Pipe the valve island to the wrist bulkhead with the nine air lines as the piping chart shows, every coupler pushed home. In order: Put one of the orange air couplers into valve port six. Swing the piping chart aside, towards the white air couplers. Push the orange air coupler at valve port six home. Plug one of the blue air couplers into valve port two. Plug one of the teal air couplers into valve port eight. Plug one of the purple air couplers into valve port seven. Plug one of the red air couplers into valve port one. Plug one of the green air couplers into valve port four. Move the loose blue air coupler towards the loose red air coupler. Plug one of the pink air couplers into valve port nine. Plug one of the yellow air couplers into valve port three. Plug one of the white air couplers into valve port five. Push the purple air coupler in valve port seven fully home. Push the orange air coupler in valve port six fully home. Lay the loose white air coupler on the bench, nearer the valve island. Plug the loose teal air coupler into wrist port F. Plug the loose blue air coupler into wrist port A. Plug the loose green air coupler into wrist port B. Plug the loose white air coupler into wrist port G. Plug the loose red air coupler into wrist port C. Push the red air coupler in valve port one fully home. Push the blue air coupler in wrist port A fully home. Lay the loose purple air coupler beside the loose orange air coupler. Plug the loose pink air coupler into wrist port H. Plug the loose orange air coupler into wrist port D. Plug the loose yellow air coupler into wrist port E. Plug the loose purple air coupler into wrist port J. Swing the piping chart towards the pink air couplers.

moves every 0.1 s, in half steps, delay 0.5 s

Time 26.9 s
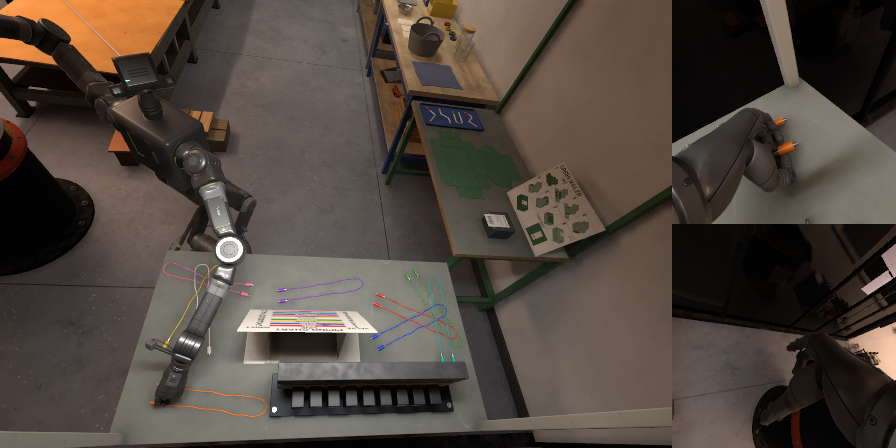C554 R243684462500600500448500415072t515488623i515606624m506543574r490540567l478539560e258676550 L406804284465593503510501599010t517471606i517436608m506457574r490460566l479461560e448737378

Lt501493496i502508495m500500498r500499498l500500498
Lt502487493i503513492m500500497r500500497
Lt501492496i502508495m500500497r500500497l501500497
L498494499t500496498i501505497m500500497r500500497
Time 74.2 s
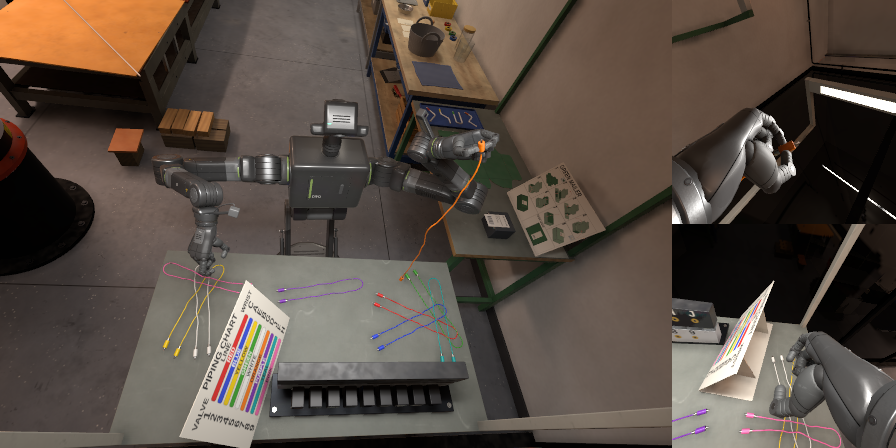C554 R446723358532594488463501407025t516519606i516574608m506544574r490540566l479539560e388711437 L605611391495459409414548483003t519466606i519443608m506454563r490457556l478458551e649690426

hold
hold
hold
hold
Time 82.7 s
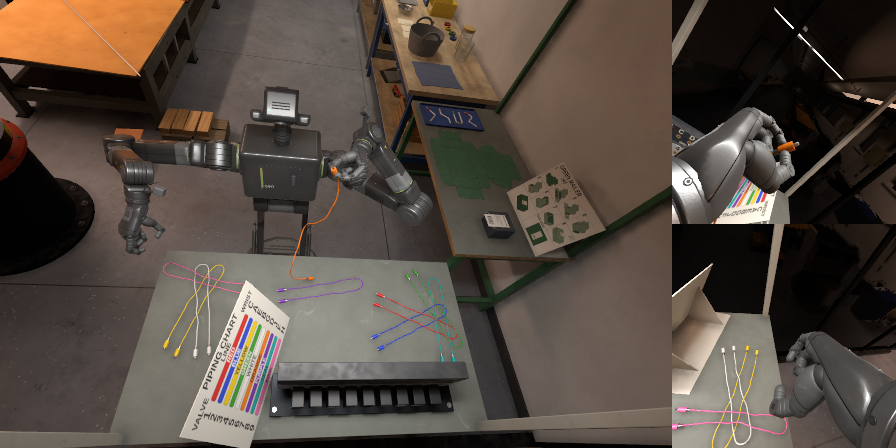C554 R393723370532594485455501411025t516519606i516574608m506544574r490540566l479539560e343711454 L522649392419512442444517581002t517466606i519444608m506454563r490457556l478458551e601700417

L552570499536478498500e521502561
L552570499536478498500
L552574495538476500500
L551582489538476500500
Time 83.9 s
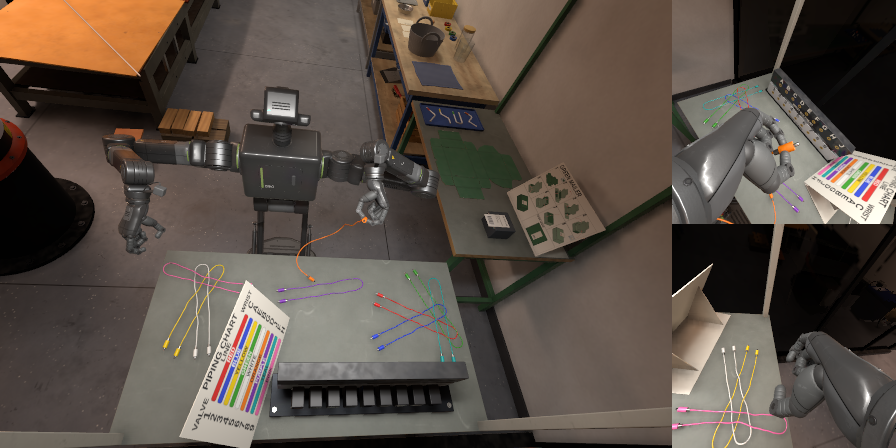C554 R394723370532594485455501411025t516519606i516574608m506544574r490540566l479539560e343711454 L553696390450561439414471541002t517466606i520444608m506454563r490457556l478458551e616703449

L504594420514490501500e484526453
L504594422514490501500
L502594420514490503500
L500594420514490503500
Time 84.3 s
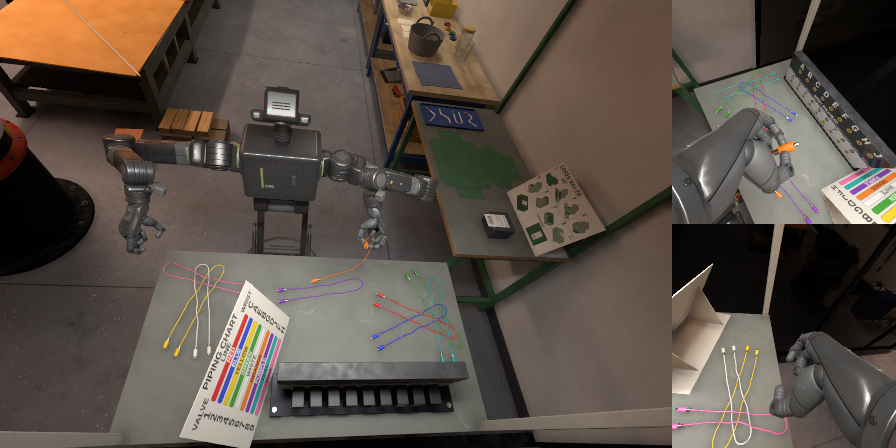C554 R394723370532594485455501411025t516519606i516574608m506544574r490540566l479539560e343711454 L558716378455570445410464526002t517466606i519444608m506454563r490457556l478458551e616709446

L502592420512488503500
L502594420512488503500
L502592422512490503500
L502590422512490501500
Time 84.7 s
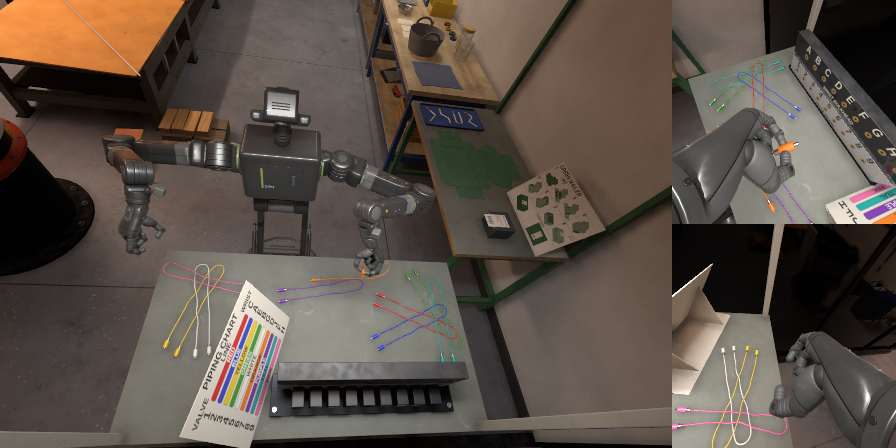C554 R394723370532594485455501411025t516519606i516574608m506544574r490540566l479539560e343711454 L559735364459576450409461516002t518466606i519444608m506454563r490457556l478458551e613714437

L502588424512490501500
L502584428510490503500
L501580434508492502500
L503574438506494502500
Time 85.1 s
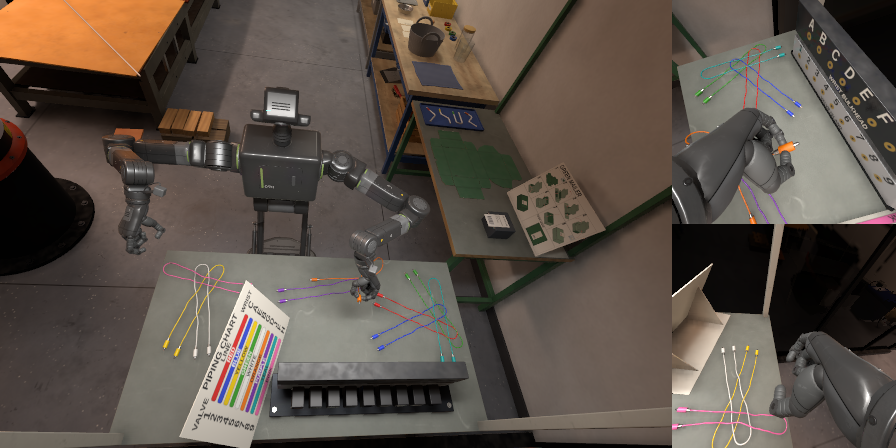C554 R394723370532594485455501411025t516519606i516574608m506544574r490540566l479539560e343711454 L559754349460580455409458505002t518466606i519444608m506454563r490457556l478458551e608722427

L501568444504496500500
L500556452502498500500
L500534468
L499512486
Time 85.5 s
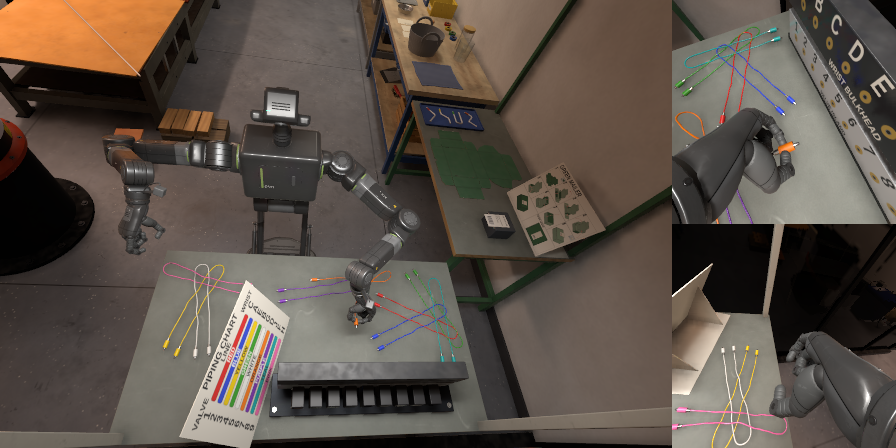C554 R394723370532594485455501411025t516519606i516574608m506544574r490540566l479539560e343711454 L560773334462583460410457495002t518466606i519444608m506454563r490457556l478458551e599729417

hold
Lt502489494i502512493
Lt501493497i500507496m500500499
hold
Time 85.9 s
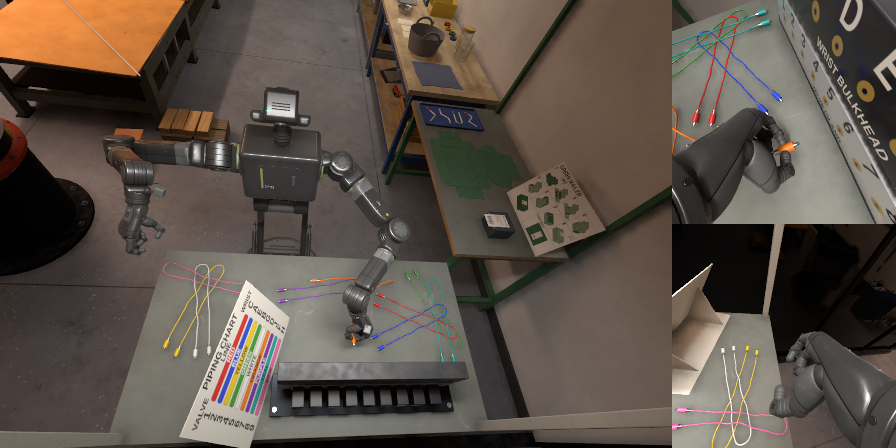C554 R394723370532594485455501411025t516519606i516574608m506544574r490540566l479539560e343711454 L560787324463585462410457491002t518466606i519444608m506454563r490457556l478458551e591735410

Li502508496
L502496502m500500501
hold
L502496502
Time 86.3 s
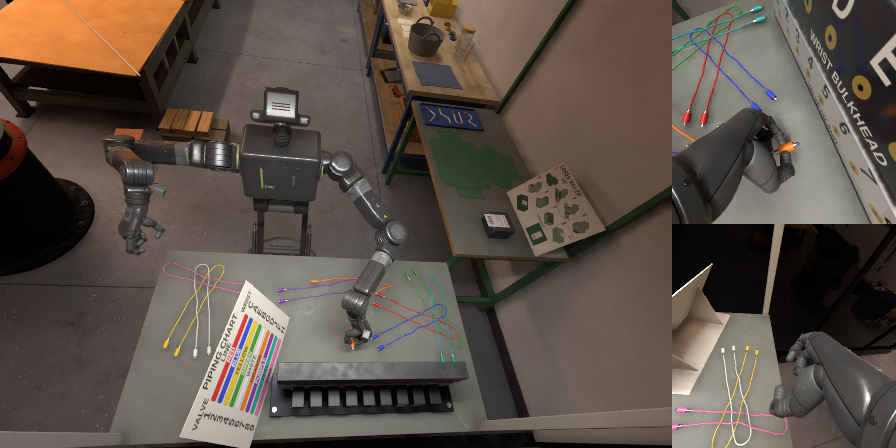C554 R394723370532594485455501411025t516519606i516574608m506544574r490540566l479539560e343711454 L560789322463585462410457491002t518466606i518444608m506454563r490457556l478458551e589736409

hold
hold
L502510494
L503520486
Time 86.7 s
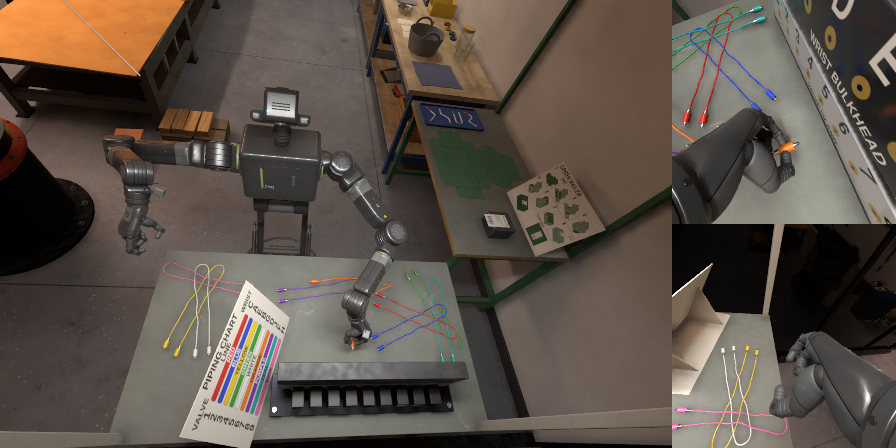C554 R394723370532594485455501411025t516519606i516574608m506544574r490540566l479539560e343711454 L560789322463585462410457491003t518466606i519443609m506455562r490457556l478458551e589736409

L501518488
L500506494
hold
hold
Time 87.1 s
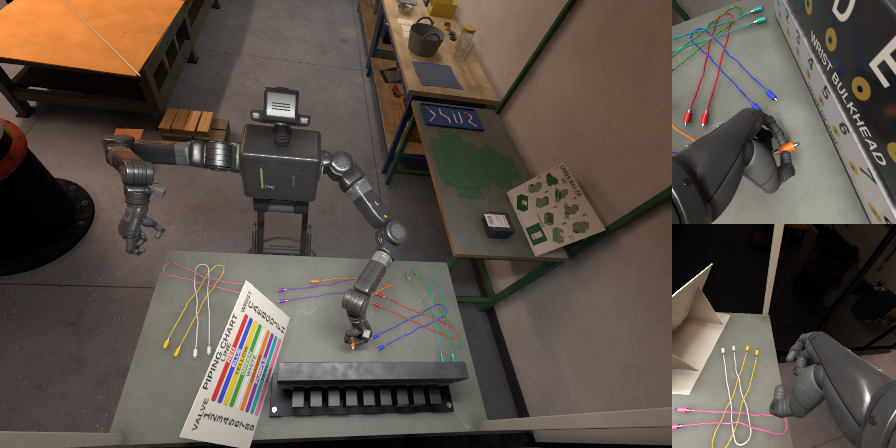C554 R394723370532594485455501411025t516519606i516574608m506544574r490540566l479539560e343711454 L560788322463585462410457491003t518466606i520443609m506454563r490457556l478458551e590736409

hold
hold
hold
L502500502
